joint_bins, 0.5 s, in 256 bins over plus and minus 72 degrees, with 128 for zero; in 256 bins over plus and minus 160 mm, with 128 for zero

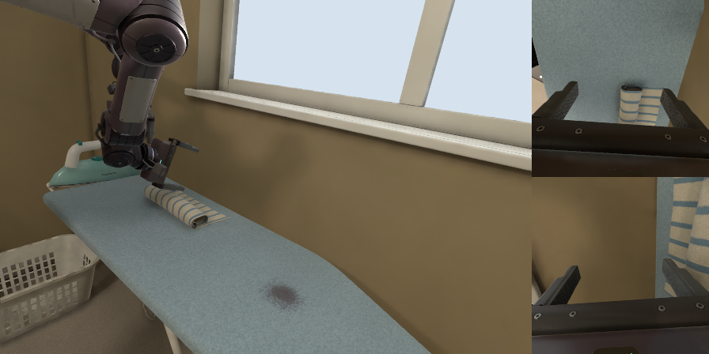R joints 83 11 -132 88 -9 -70 50, 607 -19 1001, 93 1 -37, -37 0 -93, 110. L joints 103 28 -121 89 -65 12 61, 527 156 1048, 0 0 -100, 100 1 0, 110. Torso joints 891. Base. Camera 125 -717 1289, 73 60 -33, 66 -74 12

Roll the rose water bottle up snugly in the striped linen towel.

124 124 124 123 132 128 129 255 128 128 128 128 128 128 128 255 128 128 128 128
